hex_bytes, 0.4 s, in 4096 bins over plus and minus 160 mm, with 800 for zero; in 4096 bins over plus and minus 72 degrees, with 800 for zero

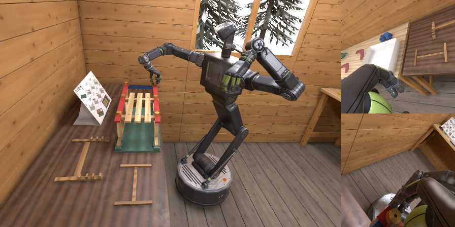R -85 609 1615, 0 100 -1, 89 0 45, 23, tips 15 28 124, 24 65 126, 6 66 125, -10 40 66, -21 39 59. L 301 352 910, 0 100 -1, 77 1 64, 33, tips 16 -23 124, 24 -71 126, 7 -71 125, -10 -40 66, -21 -39 60. Base. Camera 831, 4 48 87, 100 -7 0

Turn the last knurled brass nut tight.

8027FF8067FF80279CF0F80384E7EB7F57D17E97FF7D27EE8008008007FC8007F38008037FF800800800A8B800800800800800800800800800800800800800800800800800800
